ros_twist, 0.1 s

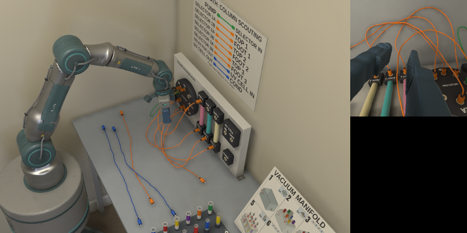R 580 -90 210, 12 2 -99, 54 83 8, 30. Base. Camera -201 -1169 1451, 44 58 -69, 79 -61 0

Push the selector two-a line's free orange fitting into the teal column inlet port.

twist: {linear: {x: -0.056, y: -0.207, z: -0.113}, angular: {x: 0.10, y: -0.20, z: -0.63}}
gripper: {position: 0.030}
cmd_vel: {linear: {x: 0.000, y: 0.000}, angular: {z: 0.00}}
